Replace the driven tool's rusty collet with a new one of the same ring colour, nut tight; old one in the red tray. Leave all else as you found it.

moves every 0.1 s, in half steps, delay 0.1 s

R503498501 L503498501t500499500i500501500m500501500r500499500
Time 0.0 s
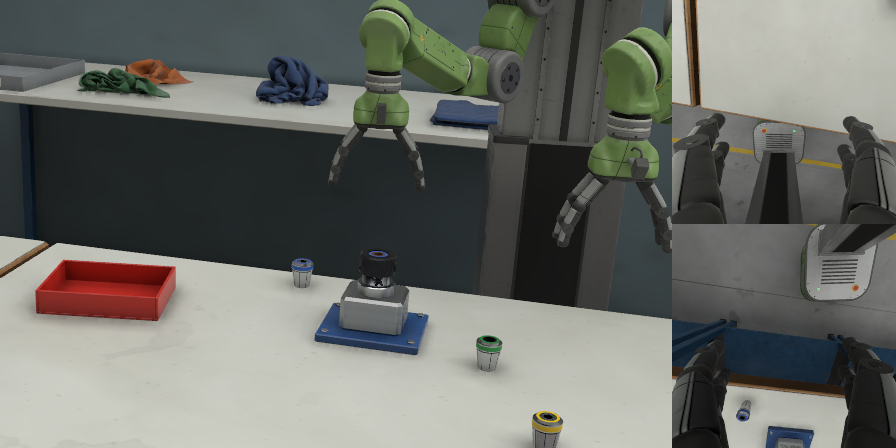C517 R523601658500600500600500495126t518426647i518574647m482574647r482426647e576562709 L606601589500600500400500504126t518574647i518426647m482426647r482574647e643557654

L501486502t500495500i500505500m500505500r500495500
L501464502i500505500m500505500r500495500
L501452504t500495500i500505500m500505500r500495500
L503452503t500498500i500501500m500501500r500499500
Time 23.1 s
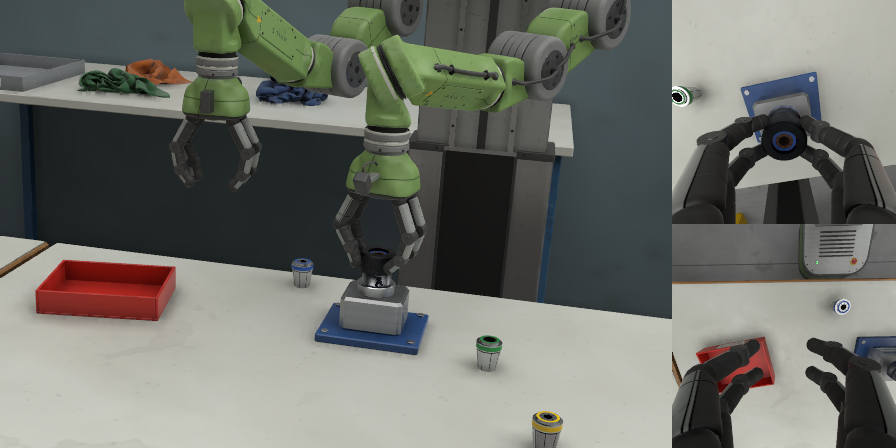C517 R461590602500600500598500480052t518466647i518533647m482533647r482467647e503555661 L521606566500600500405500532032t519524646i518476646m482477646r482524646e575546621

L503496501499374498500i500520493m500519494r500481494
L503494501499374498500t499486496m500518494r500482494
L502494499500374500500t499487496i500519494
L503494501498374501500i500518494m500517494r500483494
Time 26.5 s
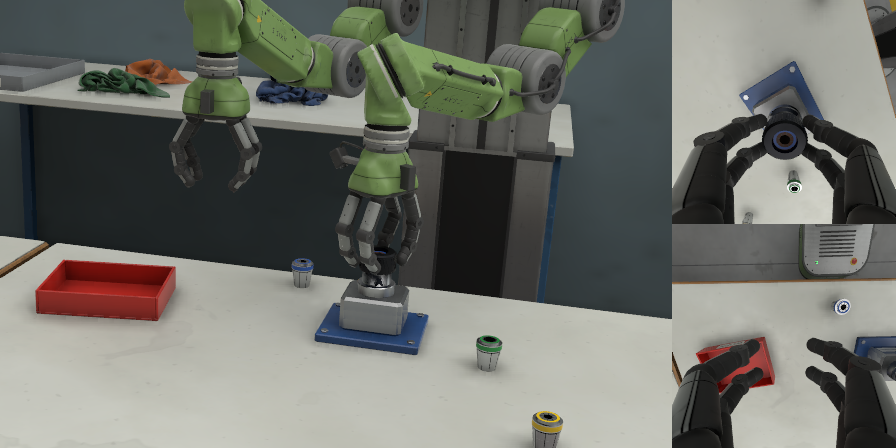C517 R461590602500600500598500480052t518466647i518533647m482533647r482467647e503555661 L521605566500600500576500565040t519529647i518472647m482472646r482528647e575550621

L503500503500624500500
L501500504500626500500
L503498501500626500500
L503498501500626500500
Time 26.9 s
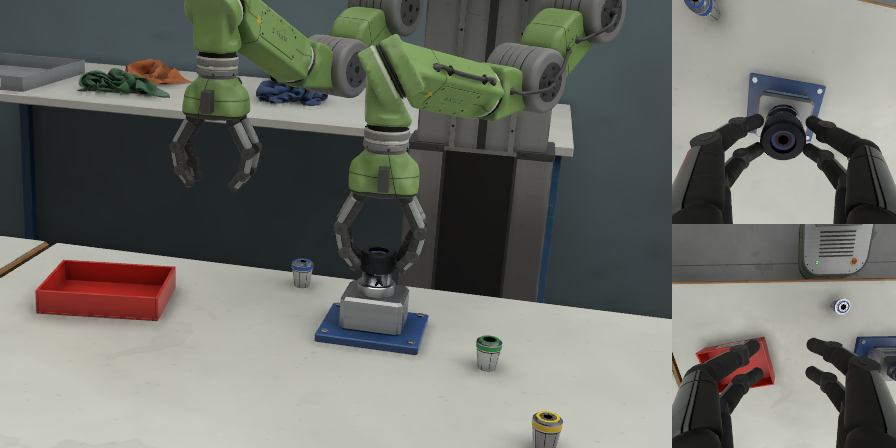C517 R461590602500600500598500480052t518466647i518533647m482533647r482467647e503555661 L521605566500600500598500482046t518531647i518470647m482469646r482531647e575550621

L503498501500624500500
L503500503500624500500
L503498501500626500500
L503498503500624500500
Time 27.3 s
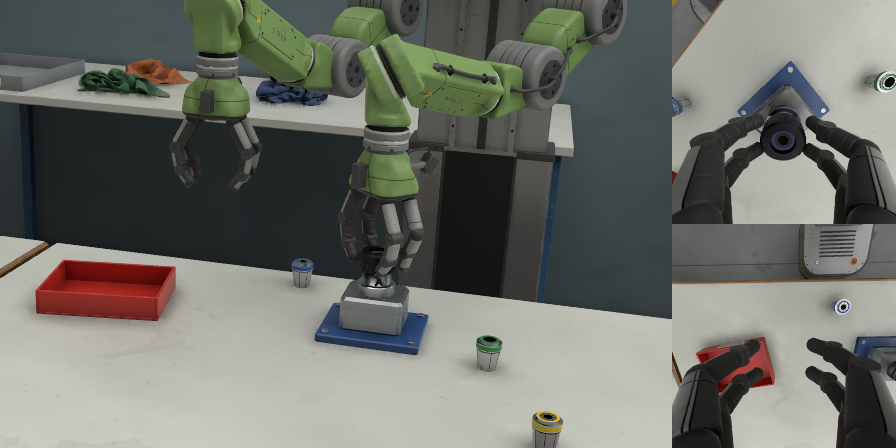C517 R461590602500600500598500480052t518466647i518533647m482533647r482467647e503555661 L521605566500600500548500412046t518531647i518470647m482469646r482531647e575549621

L503498503500624500500
L503498503500624500500
L503496501500626500500
L503498501500626500500
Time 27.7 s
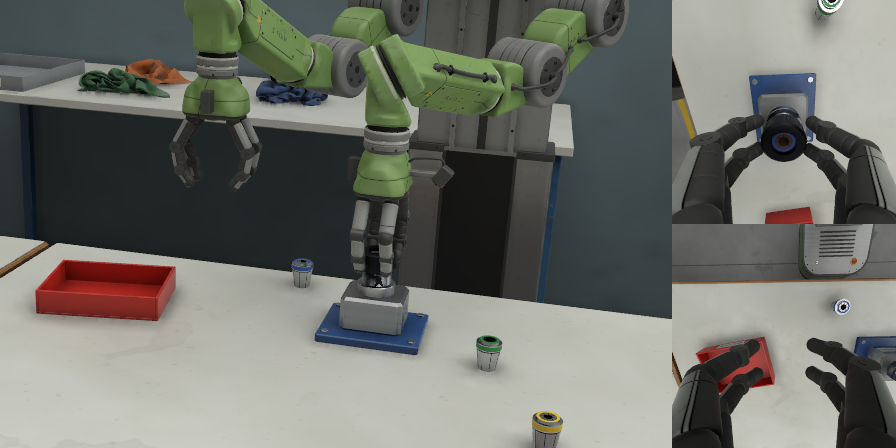C517 R461590602500600500598500480052t518466647i518533647m482533647r482467647e503555661 L521605566500600500463500407046t518531647i518470647m482469646r482531647e575548621

L503498501500624500500
L503498501500624500500
L503498501500624500500
L503498503501624502500
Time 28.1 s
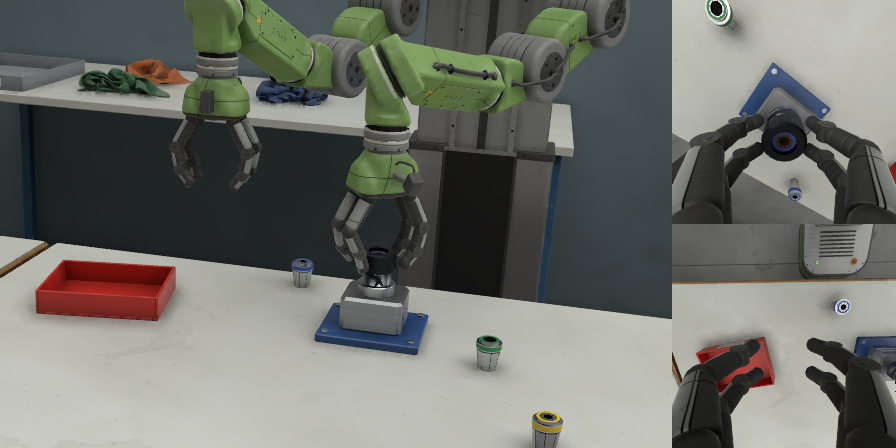C517 R461590602500600500598500480052t518466647i518533647m482533647r482467647e503555661 L521605566501600500405501470046t518531647i518470647m482469646r482531647e575546621

L503498503501626502500
L503498501500626500500
L503498501500626500500
L503500501500624500500
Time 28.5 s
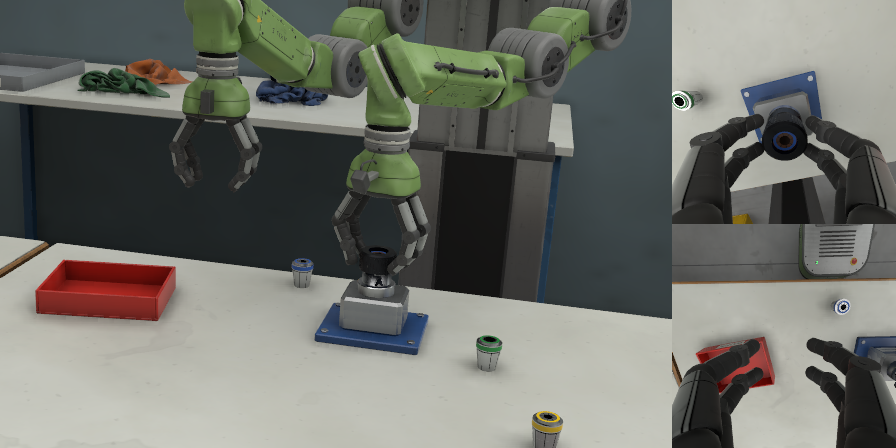C517 R461590602500600500598500480052t518466647i518533647m482533647r482467647e503555661 L521605566500600500417500556046t518531647i518470647m482469646r482531647e575544621

L503498501500618500500t500497500i500503500m500503500r500497500
L503498501500584500500t500495500i500505500m500505500r500495500
L503498503500546500500t500495500i500505500r500495500
Lt500495500i500505500m500505500r500495500
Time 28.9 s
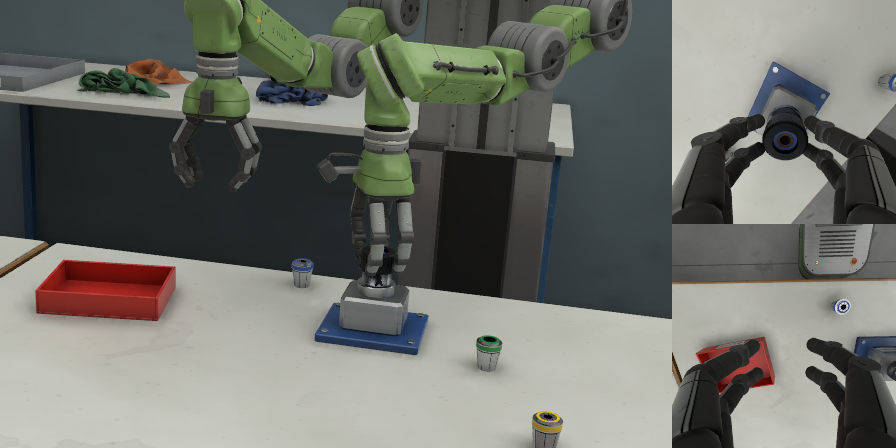C517 R461590602500600500598500480052t518466647i518533647m482533647r482467647e503555661 L521605566501600500480500598041t518529647i518472647m482471646r482529647e575542621

L503498501500494500500t500499500i500501500m500501500r500499500
L503498501500448500500t500492498i500512497m500511497r500488497
L503498501500404500500t500485495i500521493m500520493r500479493
L503498501500380500500
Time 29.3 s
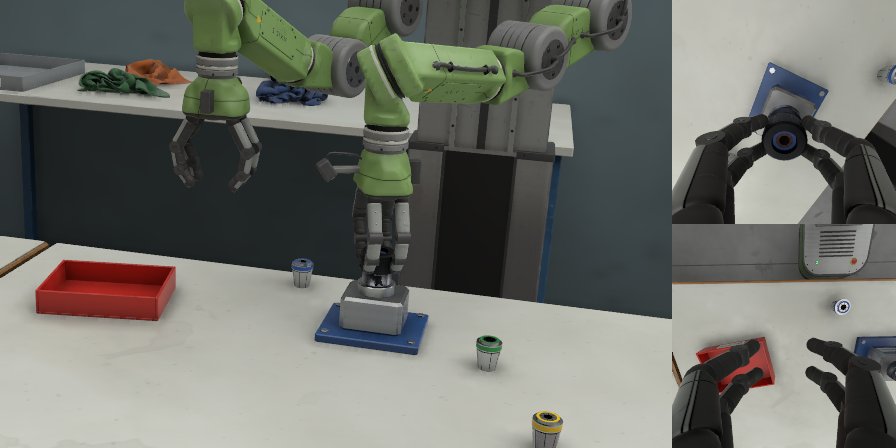C517 R461590602500600500598500480052t518466647i518533647m482533647r482467647e503555661 L521605566501600500474500596035t518526647i518475647m482475646r482525647e575542621

L503496501498374501500t500486495i500520493
L503496501498372501500m500518494r500480493
L503496501498374501500t500486495i500521492
L503494501500374500500i500520493
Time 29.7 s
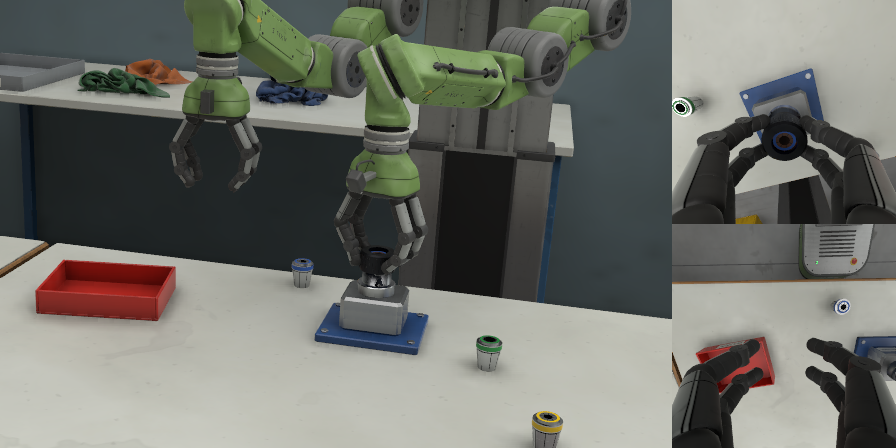C517 R461590602500600500598500480052t518466647i518533647m482533647r482467647e503555661 L521605566500600500409500542032t518524646i518477646m482477646r482524646e575544621

L502494499500374500500
L502494499500372500500t500487496i500519494m500516495r500482494
L503494501498372501500
L502494499498374501500
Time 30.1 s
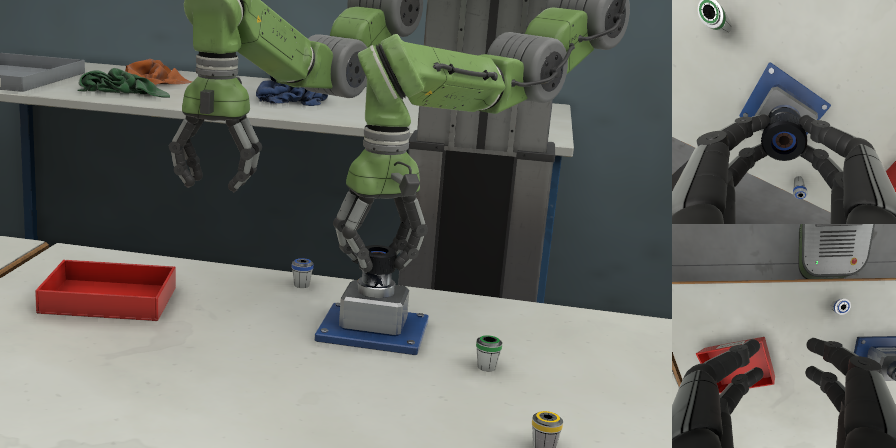C517 R461590602500600500598500480052t518466647i518533647m482533647r482467647e503555661 L521605566500600501410501455032t519524646i518477646m482477646r482524646e575546621

L502494499500374500500t499488496i500518493
L504494499500374500500i500518494m500516495r500483495
L504494500499374498500t499490497i500517494r500484495
L504494500499372498500m500515495
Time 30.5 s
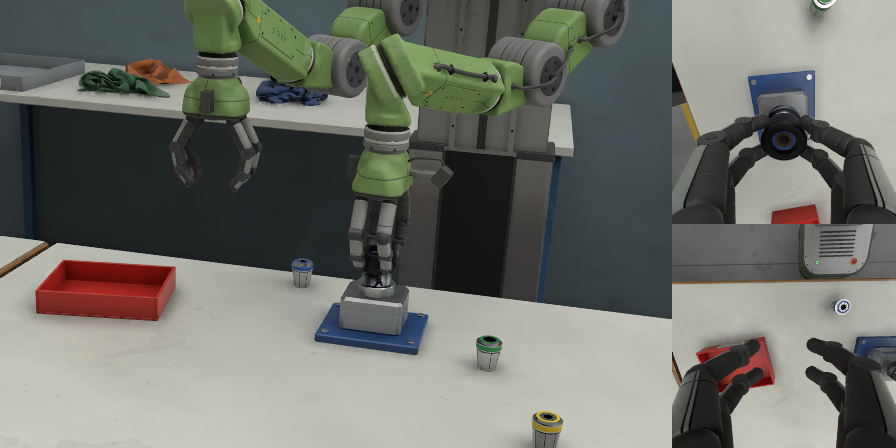C517 R461590602500600500598500480052t518466647i518533647m482533647r482467647e503555661 L520605566500600500479500402032t519524646i518476646m482476646r482524646e575548621

L503494501500372500500
L504494500498374501500
L504494500500374500500i500516494r500485495
L503494501500374500500t500490497
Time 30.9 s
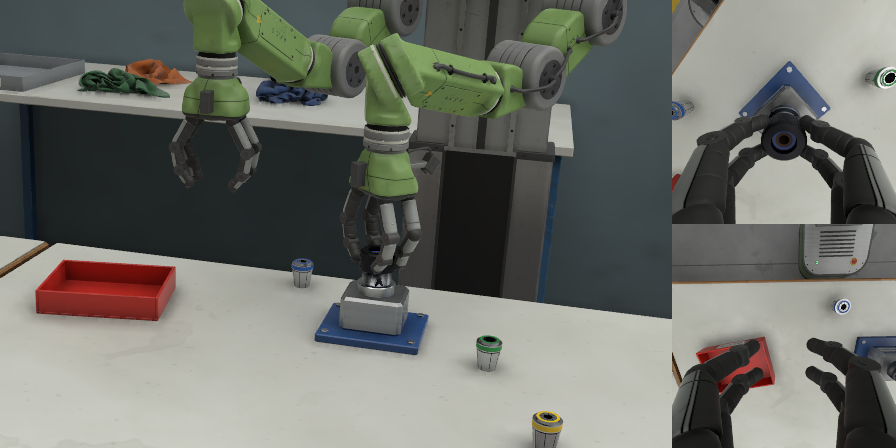C517 R461590602500600500598500480052t518466647i518533647m482533647r482467647e503555661 L520605566500600500563500423032t518524646i518476646m482476646r482524646e575549621

L503492501500374500500m500514495
L503492501499374498500
L503492501500372500500
L503492501500372500500
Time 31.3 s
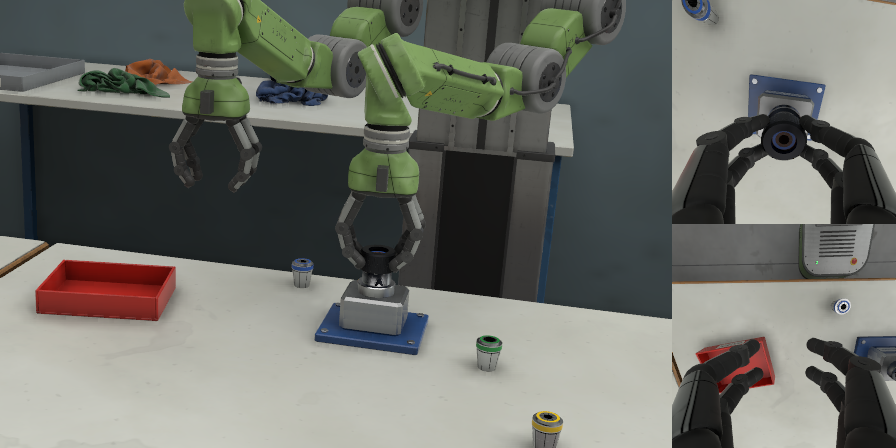C517 R461590602500600500598500480052t518466647i518533647m482533647r482467647e503555661 L520605566501600500600499501032t519524646i518476646m482476646r482524646e575550621

L504492500500374500500
L503492501500374500500
L503492501498382501500
L503492501498422501500
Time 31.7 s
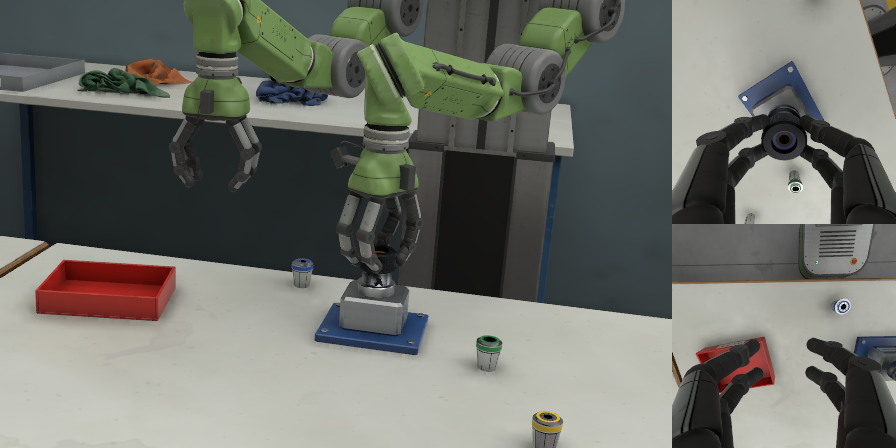C517 R461590602500600500598500480052t518466647i518533647m482533647r482467647e503555661 L520605566501600501562499579032t519524646i518476646m482477646r482524646e575550621

Lt499489496i501517494m501515495
L503492501500494500500
hold
Li501517494m501515495r501484494
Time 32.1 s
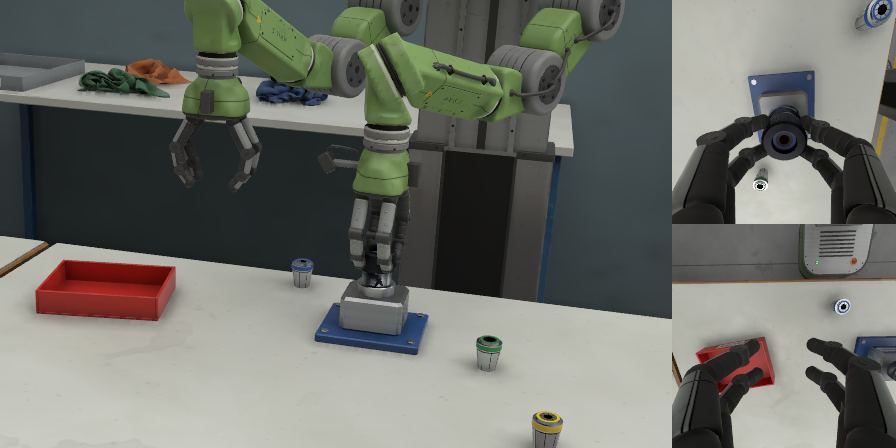C517 R461590602500600500598500480052t518466647i518533647m482533647r482467647e503555661 L521605566500600500531500595032t519524646i518476646m482477646r482524646e575551621

R503500503 L503496501t500491497i501513496m501512497r501487496
Lt500497499i500505499m500504499r500496499
L503498503t500501500i500499500m500499500r500501500
L503500503t500501500i500498500m500498500
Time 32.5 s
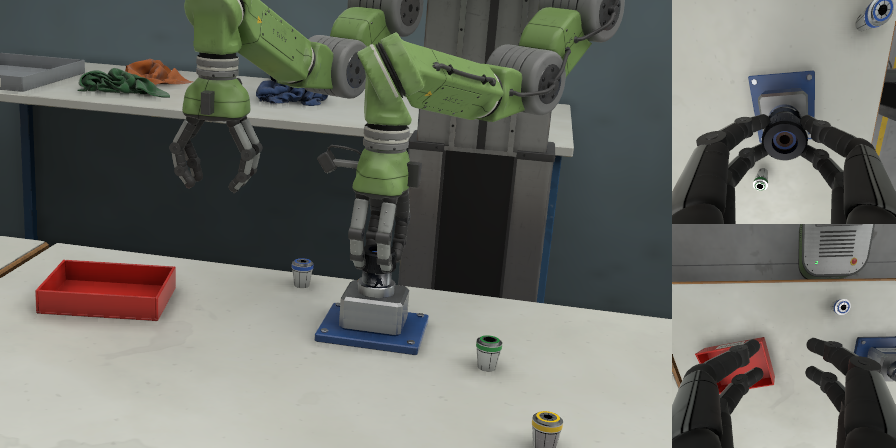C517 R461590602500600500598500480052t518466647i518533647m482533647r482467647e503555661 L520605566500600500531500595034t519526646i518476646m482476646r482525646e575551621

L503502503500508500500t500501500i500498500m500498500r500501500
L503502503500550500500t500502500i500498500m500498500r500502500
L503502503500594500500t500504500i500496500m500496500r500503500
L503500503500618500500i500497500m500497500r500503500
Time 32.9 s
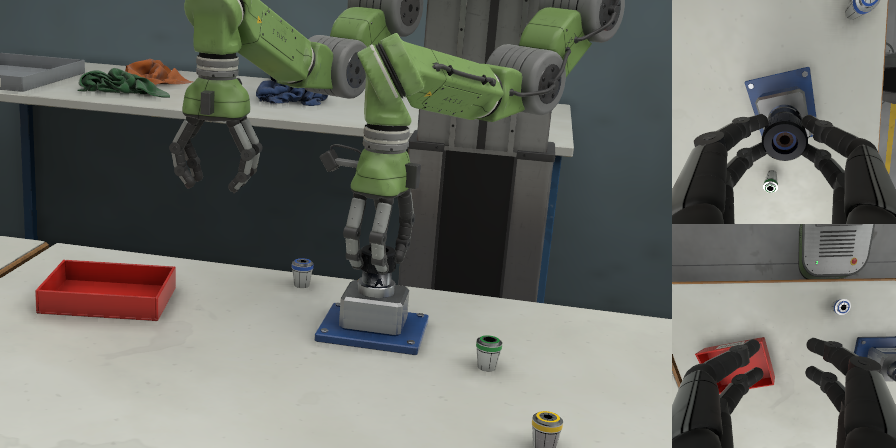C517 R461590602500600500598500480052t518466647i518533647m482533647r482467647e503555661 L520605566500600500552500586039t519528646i518473646m482474646r482528647e575551621

L503498501500624500500i500497500
L503498503502624499500m500498500
L503498503502624499500r500501500
L503498503500624500500i500499500
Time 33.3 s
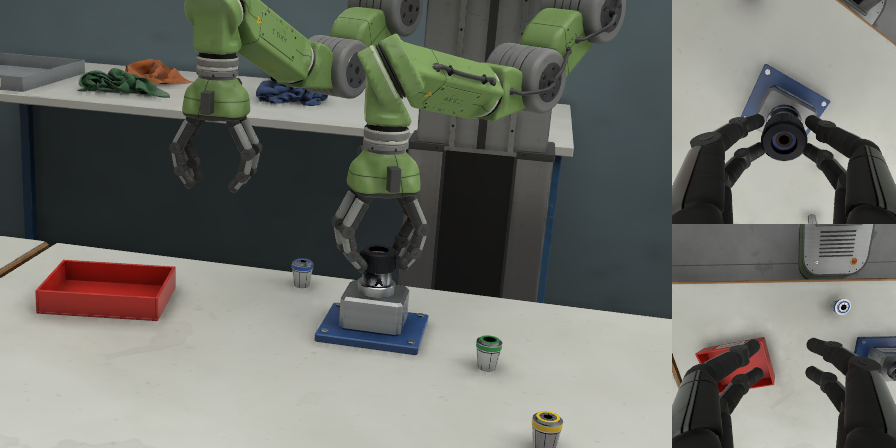C517 R461590602500600500598500480052t518466647i518533647m482533647r482467647e503555661 L521605566501600500599499516045t519531646i518470646m482471646r482530647e575550621

L503498501500626500500
L503498501500626500500
L503500501500624500500m500499500
L503498501501624502500
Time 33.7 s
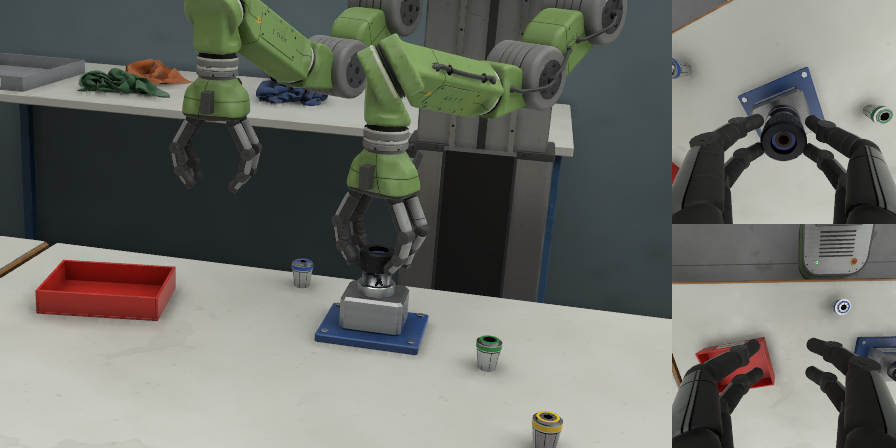C517 R461590602500600500598500480052t518466647i518533647m482533647r482467647e503555661 L521605566501600500574500433045t519531646i518470646m482470646r482530647e575549621

L503498503500624500500
L503498503500624500500
L503500503500624500500
L503498501501624502500
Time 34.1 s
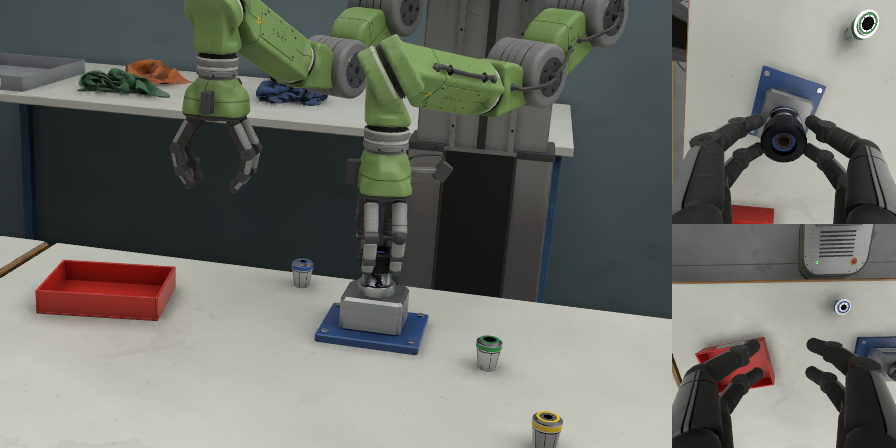C517 R461590602500600500598500480052t518466647i518533647m482533647r482467647e503555661 L521606566501600500496500400045t519531646i518470646m482469646r482530647e575548621

L503498501500618500500t500497500i500503500m500502501r500497500
L503498501500586500500t500495500i500505500m500507501r500495500
L503498501500548500500m500504500
Lt500495500i500505500m500505500r500495500
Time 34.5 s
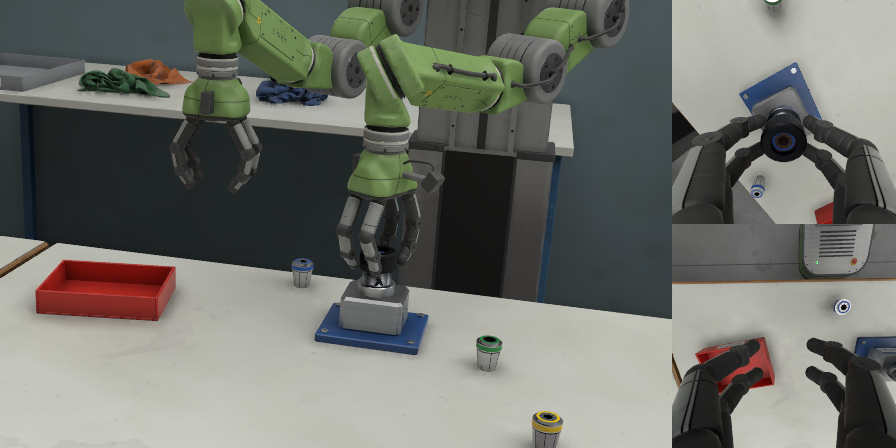C517 R461590602500600500598500480052t518466647i518533647m482533647r482467647e503555661 L520605566501600500432501427039t519527646i518473646m482473647r482527647e575547621

L503498503498494501500t500495500i500505500m500501500r500495500
L503498503498448501500t500497499i500505499m500505499r500495499
L503498503500402500500t500490497i500515495m500517495r500484495
L503496501500378500500t500484494i500524491m500526491r500476491
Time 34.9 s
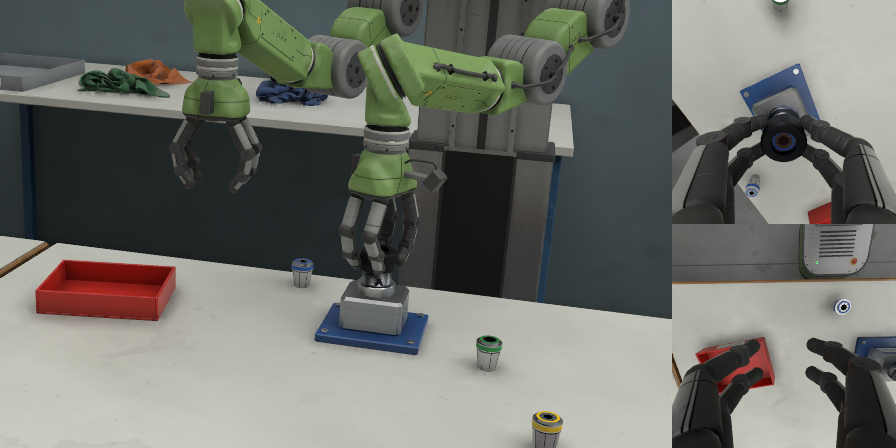C517 R461590602500600500598500480052t518466647i518533647m482533647r482467647e503555661 L521605566500600500447500415034t519525647i518475647m482474647r482525647e575547621

L503496501500374500500t500482493i500526490m500527489r500473489
L503494501500372500500t499482493i500527489m500529488r500472488
L503494501500372500500m500528488
L503494501498372501500t499483494i500525490m500527489r500473489
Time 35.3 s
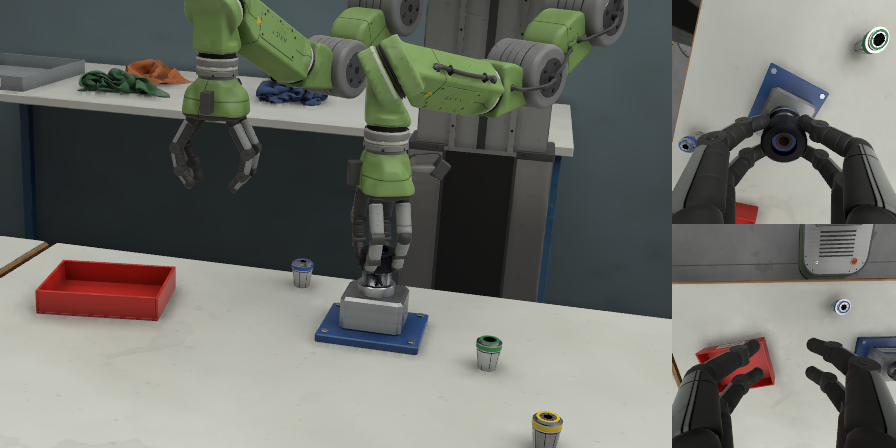C517 R461590602500600500598500480052t518466647i518533647m482533647r482467647e503555661 L521605566501600501533500406030t519522646i518477646m482476646r482524646e575548621

L503494501498374501500t499484494r500474490
L503492501500374500500m500526490
L502492499500372500500
L502492499500372500500i500524491m500525490r500475490
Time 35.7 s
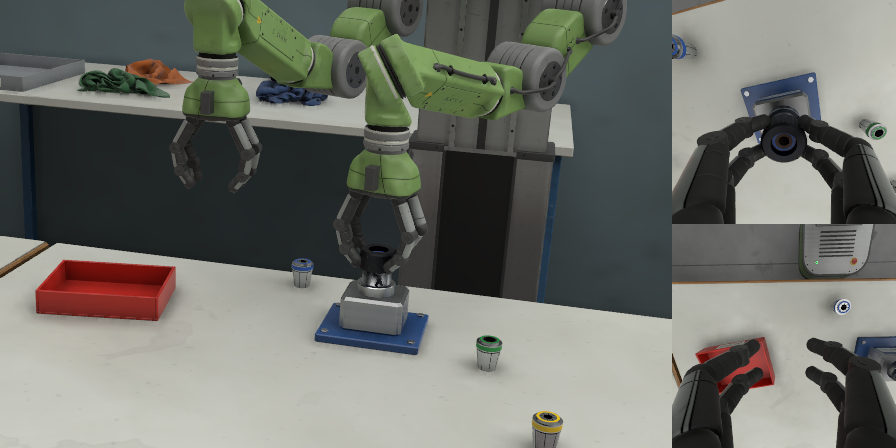C517 R461590602500600500598500480052t518466647i518533647m482533647r482467647e503555661 L521605566500600500595500467030t519522646i518477646m482476646r482524646e575550621

L504494500500374500500
L503498501500374500500
L503498503500372500500
L503498503500372500500
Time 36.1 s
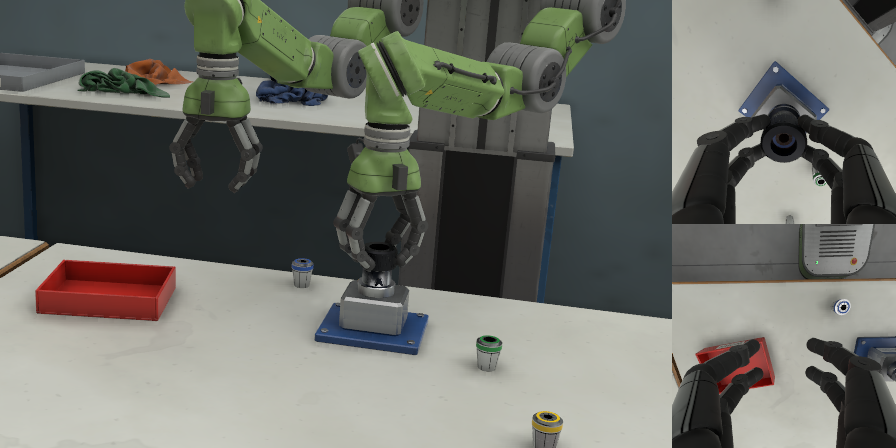C517 R461590602500600500598500480052t518466647i518533647m482533647r482467647e503555661 L520605566500600500584500554030t519522646i518477646m482476646r482524646e575550621

L503498503500382500500
L503498501500424500500
L503496501
L503496501500494500500
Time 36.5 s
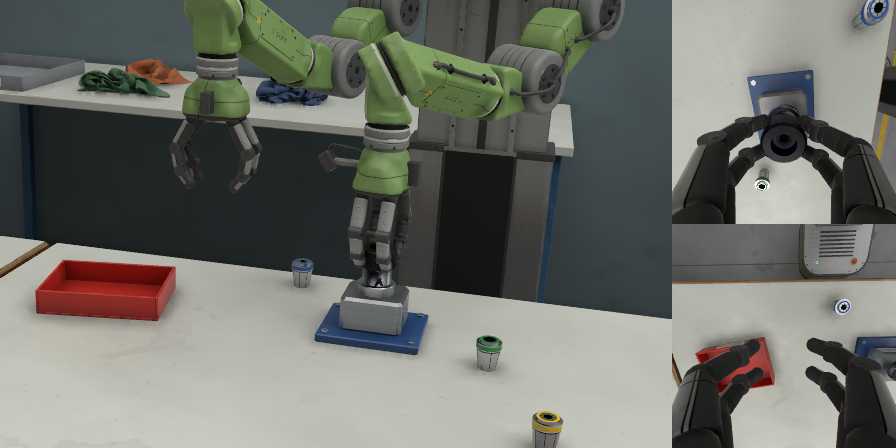C517 R461590602500600500598500480052t518466647i518533647m482533647r482467647e503555661 L521605566500600500532499595030t519522646i518477646m482476646r482524646e575550621

Lt499490497i500516495m500517494r500483494
hold
hold
L503494503m500518494r500482494
L503492503
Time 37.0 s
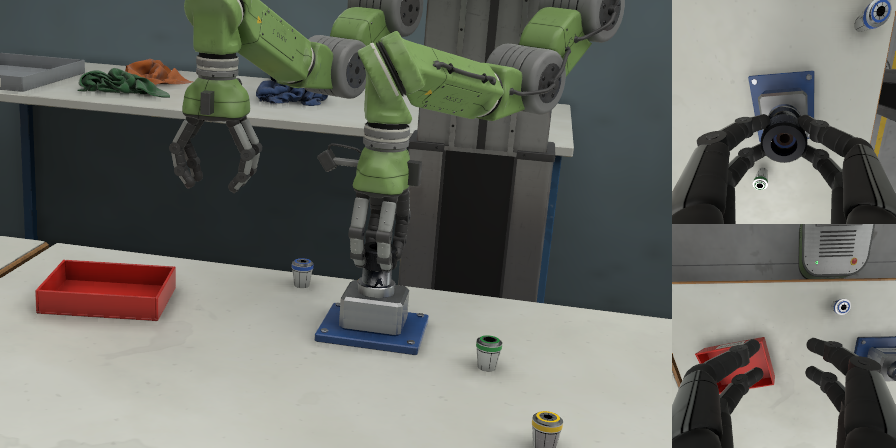C517 R461590602500600500598500480052t518466647i518533647m482533647r482467647e503555661 L521604566500600501531499595030t519523646i518477646m482476646r482525646e574550621

hold
hold
L503496501
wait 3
Rt500506500i500494500m500494500r500506500 L503488503
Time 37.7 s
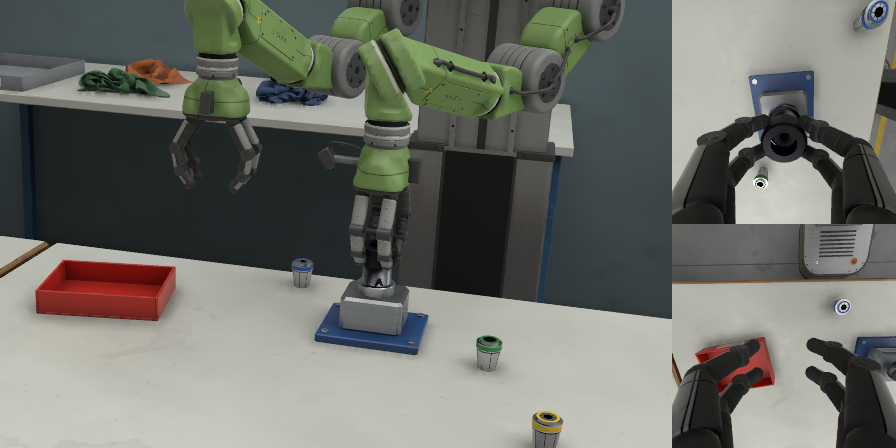C517 R461590602500600500598500480052t518466647i518533647m482533647r482467647e503555661 L521604566500600501531499595030t519523646i518477646m482476646r482525646e574550621

Rt500511500i500490500m500490500r500510500 L503478503
Rt500506499i500491499m500491499r500509499 L503466501
Rt500501500i500499500m500499500r500501500 L505458502t499488496i501517494m501519494r501480494
Rt500503500i500497500m500497500r500503500 L513456501t499487495i501520493m501522492r501478492
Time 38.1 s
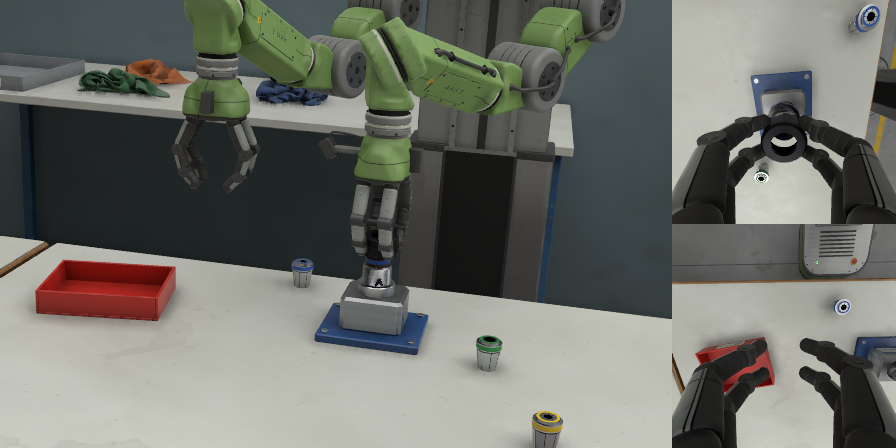C517 R461590602500600500598500480035t518474646i518525646m482525646r482475646e503555661 L521599566500600500531499595030t519523646i518477646m482476646r482524646e574550620

R506498500t500509498i500488497m500488497r500512497 L530466501t499485495i501523492m501524491r501475491
R521500492t500502500i500498500m500498500r500502500 L561480498t499484494i501524491m501525490r501474490
R540500481t500504499i500495499m500495499r500505499e511494496 L588492496i501524491m501525490r501474490
R562502466t500498501i500504501m500504501r500496501e517490494 L606498498i501523491m501525490r501475490
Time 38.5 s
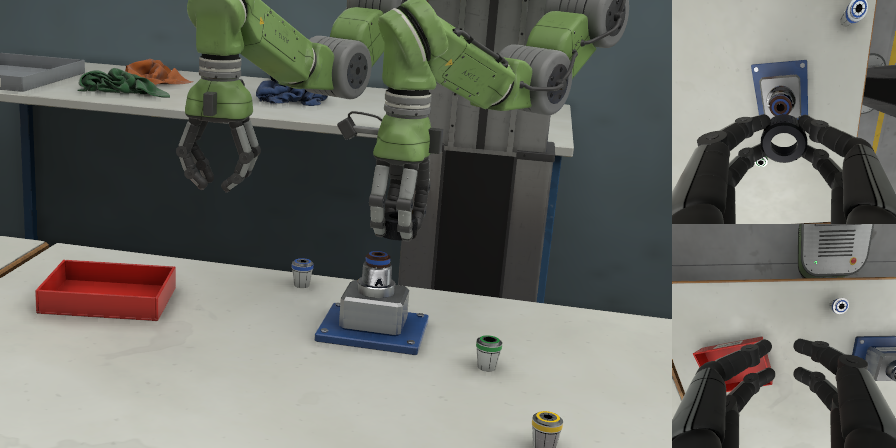C517 R463591601500600500598500480026t518478646i518520645m482520645r482480645e504555661 L529593566500600500531500595030t519523646i518477646m482476646r482524646e577550621

R578502458i500503501m500503501r500497501e520488490 L614498497
R585504453e521488488 L616500496
R586502450e520486484 L614500495e558506523
R586504450e519494478 L612500496e557494525
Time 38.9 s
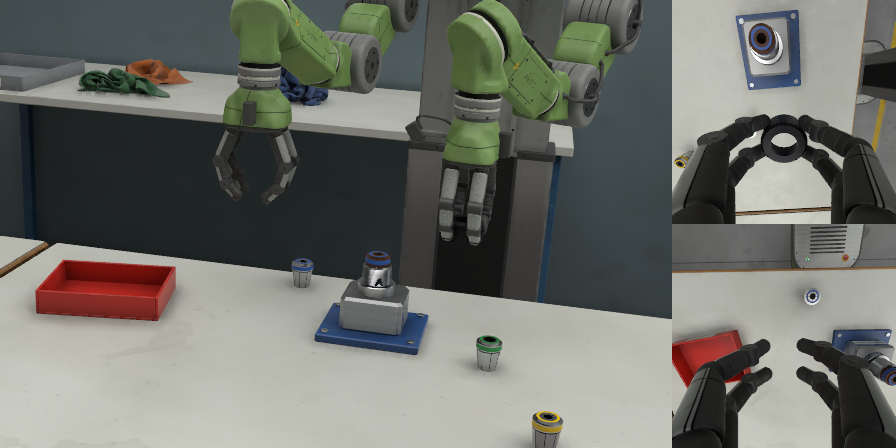C517 R479591592500600500598500480029t518478646i518522646m482522646r482478646e508553659 L551593565499600500531500595030t519523646i518477646m482476646r482524646e590556625

R587504452e518502474 L613500498e556488528
R587506452 L610500497e550486526
R586506450 L604500497e543488522
R586504450 L582500497e531494514
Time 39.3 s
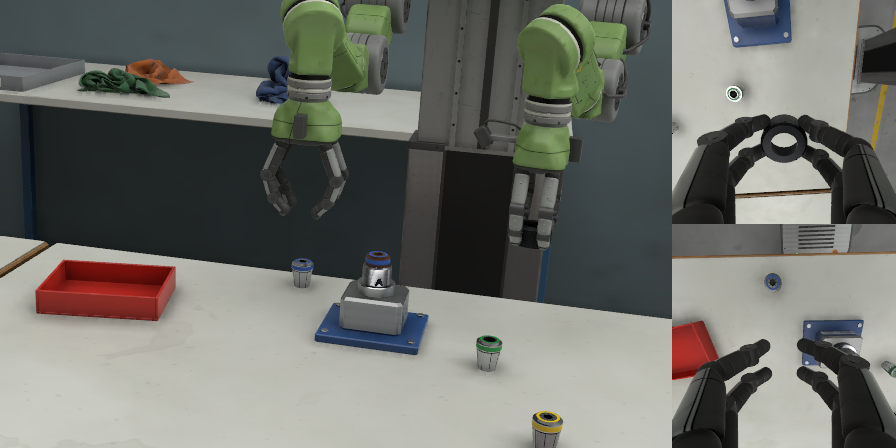C517 R496593581500600501598500480029t518478646i518523646m482523646r482477646e512552654 L574593564500600500531500595030t519523646i518477646m482476646r482524646e602554631

R587504452 L558500500499500498500e520500507
R583504454 L530500499e510498505
R574504457 L511498500
R556502468
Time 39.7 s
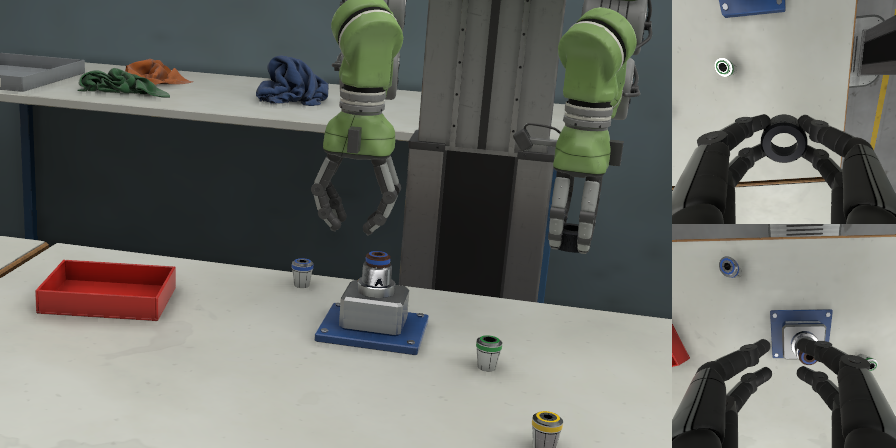C517 R514594571500600501598500480029t518478646i518523646m482523646r482477646e517553646 L584594563500600500531500595030t519523646i518477646m482476646r482524646e607554634

R537500479
R521500492
R508500499
hold
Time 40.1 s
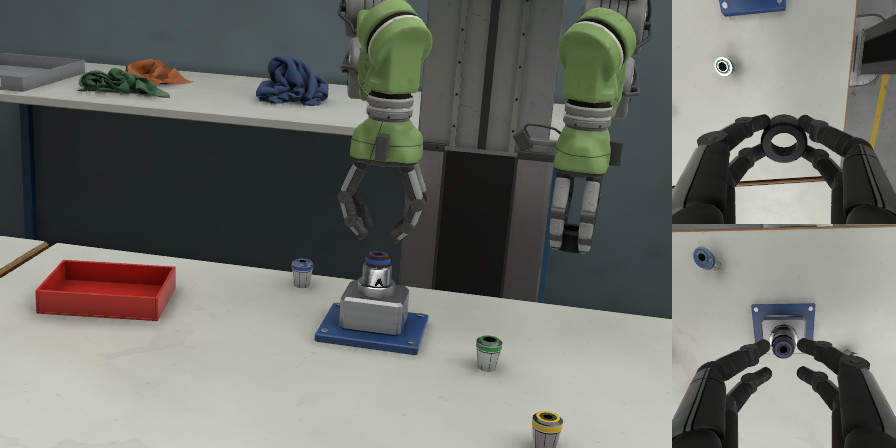C517 R521595567500600501598500480029t518478646i518523646m482523646r482477646e520553641 L584594563500600500531500595030t519523646i518477646m482476646r482524646e607553634

hold
R499498503
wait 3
R499498503 L499498503
R497498503 L497498503
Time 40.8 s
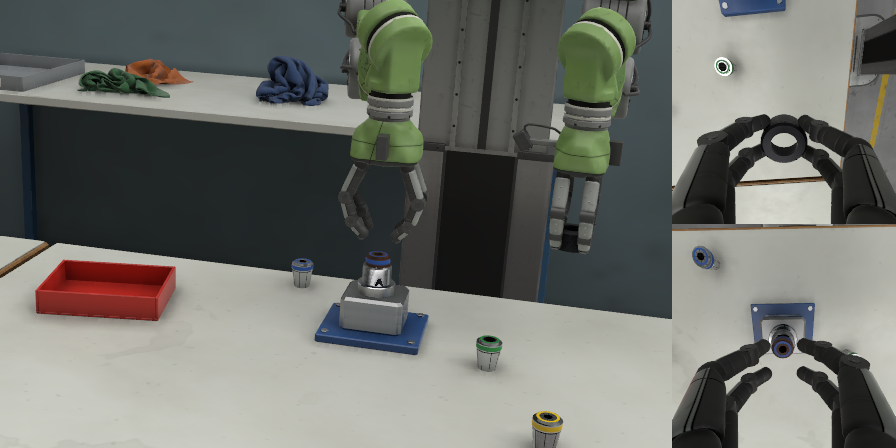C517 R521595567500600500598500480029t518478646i518523646m482523646r482477646e520553641 L584594563500600500531500595030t519523646i518477646m482476646r482524646e607553634

hold
hold
hold
R498514501
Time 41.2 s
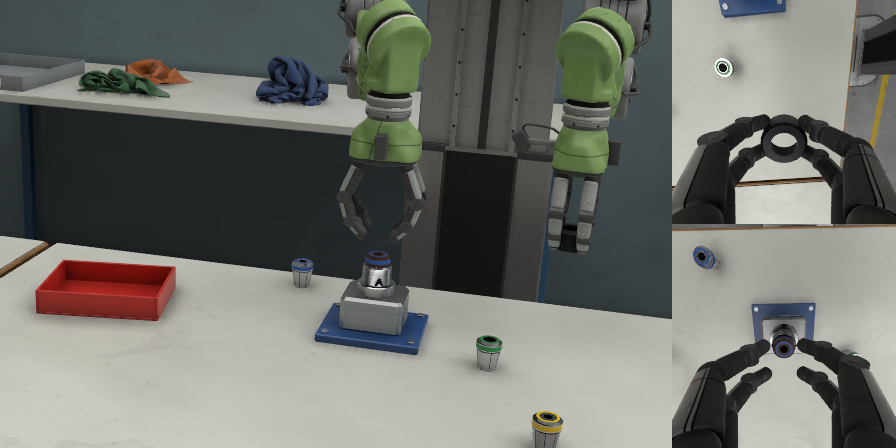C517 R521595567500600500598500480029t518478646i518523646m482523646r482477646e520553641 L584594563500600500531500595030t519523646i518477646m482476646r482524646e606553634

R497528499
R498538501
R498536501
R499530503
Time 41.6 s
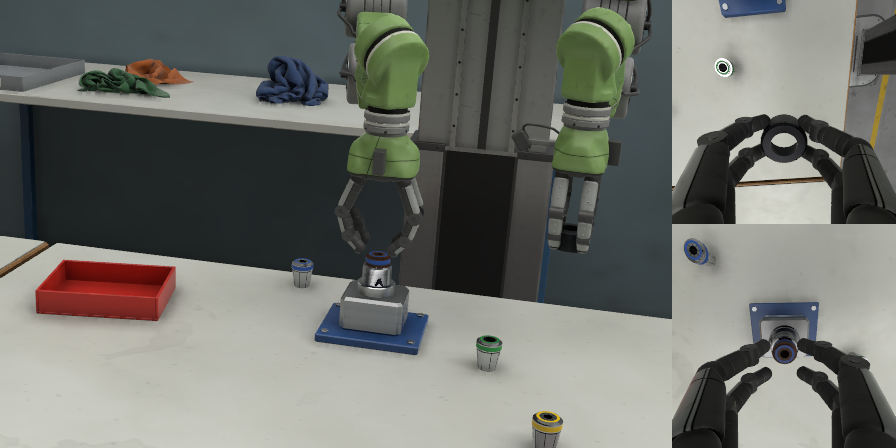C517 R520601566500600500598500480029t518478646i518523646m482523646r482477646e520555641 L584594563500600500531500595030t519523646i518477646m482476646r482524646e606553634

R501518502
R501508504
hold
hold
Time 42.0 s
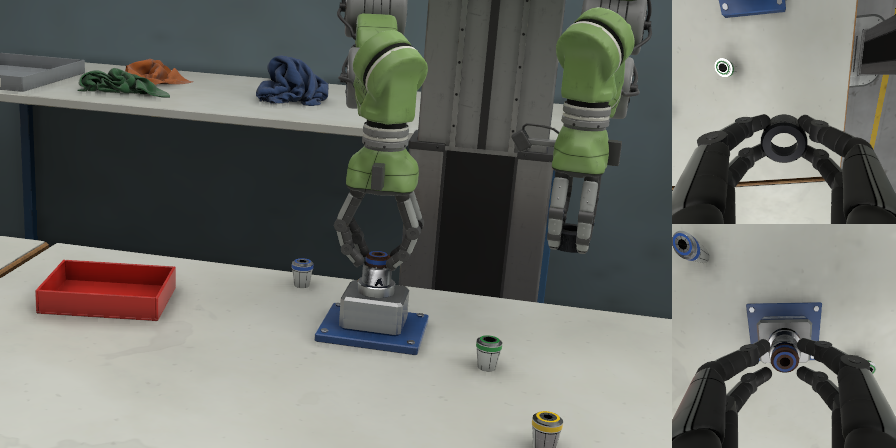C517 R520604566500600500598500480029t518478646i518523646m482523646r482477646e519557642 L584594563500600500531500595030t519523646i518477646m482476646r482524646e606553634

Rt500502500i500498500m500498500r500502500
Rt500505500i500495500m500495500r500505500
Li501523491m501525491r501475491
Rt500504500i500495500m500495500r500505500 Li501523491m501525491r501475491
Rt500504500i500495500m500495500r500505500 Li501523490m501525490r501475490
